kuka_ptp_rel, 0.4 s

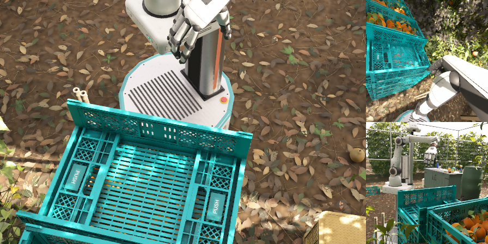R joints -89 4 89 -70 105 58, 202 500 372, 0 0 -100, 100 0 0, 136, tips 21 -15 175, 30 148 177, 6 149 178, -18 150 173, -40 147 146. Torso joints 525. Camera 725 1198 1317, -29 -45 -84, -84 53 0

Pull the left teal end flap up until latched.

PTP_REL {A1 -0.03, A2 0.10, A3 -0.13, A4 -0.04, A5 0.10, A6 -0.11}
GRIP(118.6)
SET_thumb({thumb_x 67.6, thumb_y 58.8, thumb_z -8.8})
SET_index({index_x 3.5, index_y 30.9, index_z -17.1})
SET_middle({middle_x 0.0, middle_y 22.6, middle_z -4.5})
SET_ring({ring_x -1.0, ring_y 11.5, ring_z -4.0})
SET_little({little_x -2.0, little_y 3.5, little_z -2.5})
